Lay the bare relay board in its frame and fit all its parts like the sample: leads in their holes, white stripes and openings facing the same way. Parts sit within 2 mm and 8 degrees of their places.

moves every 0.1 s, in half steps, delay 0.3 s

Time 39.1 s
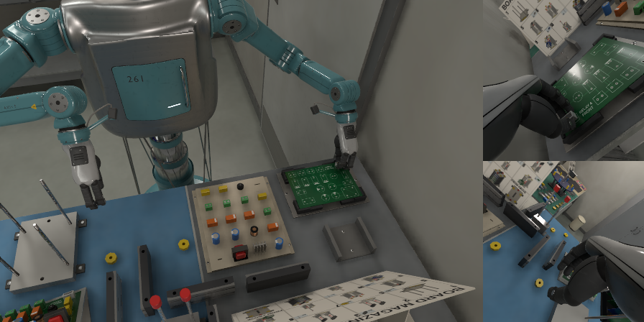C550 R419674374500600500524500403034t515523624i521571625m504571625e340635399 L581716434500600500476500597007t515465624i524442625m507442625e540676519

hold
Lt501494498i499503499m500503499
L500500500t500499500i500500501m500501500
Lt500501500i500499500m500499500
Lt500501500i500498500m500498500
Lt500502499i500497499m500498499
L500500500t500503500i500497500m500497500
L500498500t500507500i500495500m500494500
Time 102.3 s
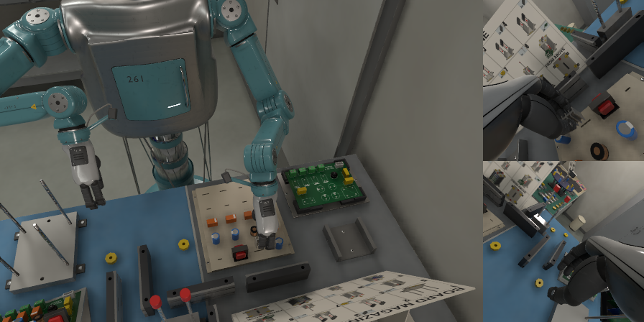C550 R419674373500600500524500403034t515523624i521571625m504571625e340635399 L518705365500600500476500597011t516466624i524439625m506440626e530679456

L578494580
L576500578
L576508578
L575514577
L564522565
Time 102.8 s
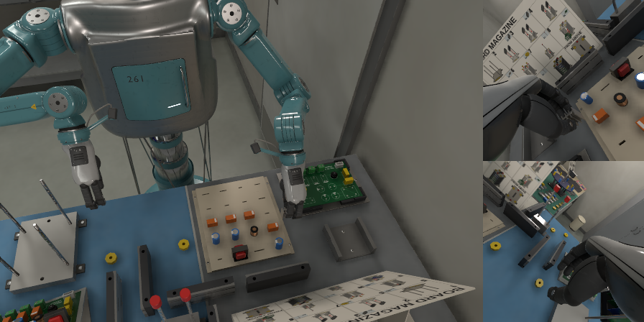C550 R419674374500600500524500403034t515523624i521571625m504571625e340635399 L536701383500600500476500597011t516466624i524440625m507441626e542677472

L549530548
L527532527
L510528510
L500518503
hold
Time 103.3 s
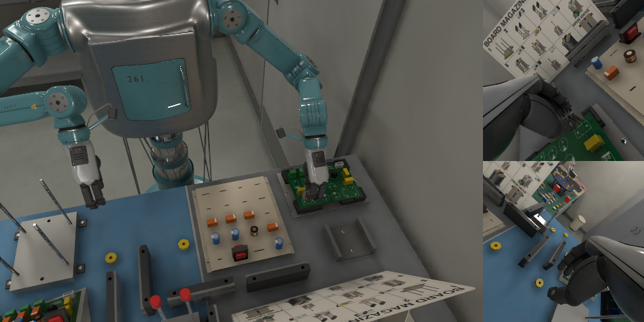C550 R419674374500600500524500403034t515523624i521571625m504571625e340635399 L553707400500600500476500597011t516466624i524440625m507441626e550673495

hold
hold
L500504497500504500500
L500508497500508500500
L501512498
L500514500500504500500
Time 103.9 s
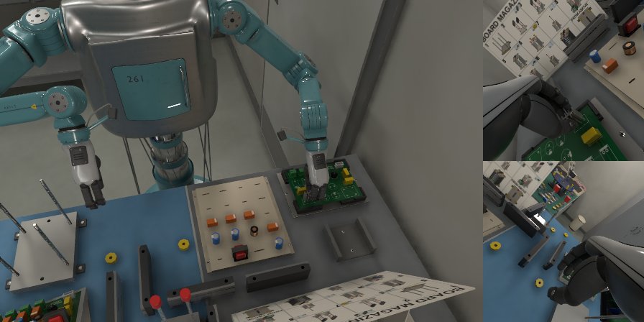C550 R419674374500600500524500403034t515523624i521571625m504571625e340635399 L553710400500600500477500597011t516466624i524440625m507441626e550673495

L500510500500502500500
hold
L500500500
hold
Lt500491498i499504499m500505498
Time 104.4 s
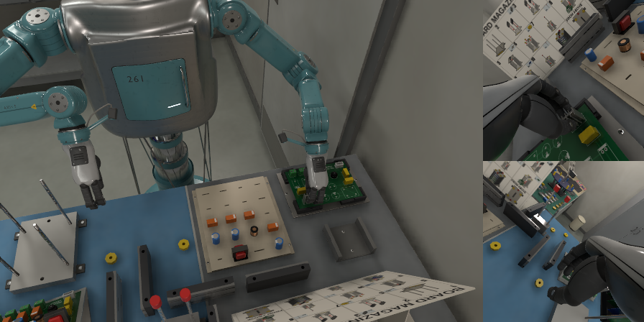C550 R419674374500600500524500403034t515523624i521571625m504571625e340635399 L553712400500600500480500598011t515466624i524440625m507441626e550673496

Lt500497499i500501499m500502499
Lt500501500i500499500m500499500
Li500498500
Lt500501500i500498500m500498500
Lt500502500i500497500m500497500
L500498500t500506500i500495500m500493500
L500496500t500508499i500493500m500492499
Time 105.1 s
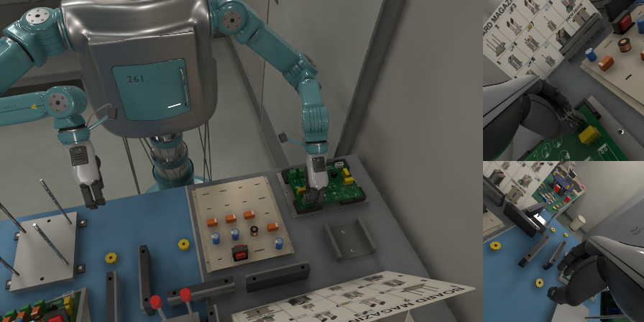C550 R419674374500600500524500403034t515523624i521571625m504571625e340635399 L553712400500600500480500598015t515468625i524438625m507439626e550673496

L500492500i500495500
L498482499t500503500m500497500
L492472497500498500500
L475470484
L452476470
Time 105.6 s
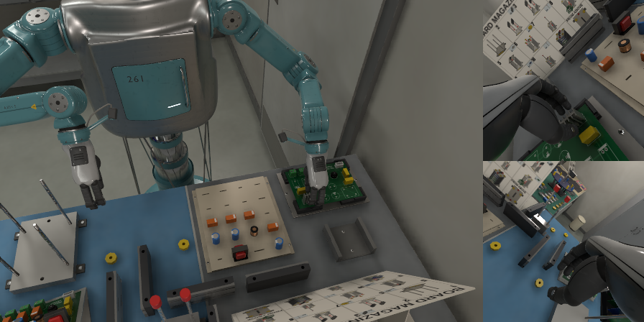C550 R419674374500600500524500403034t515523624i521571625m504571625e340635399 L553711400500600500480500598031t515476624i524431625m507430625e550673495

L432484458500498500500
L423492453
L417498451500498500500
L416502448
L416508448500498500500
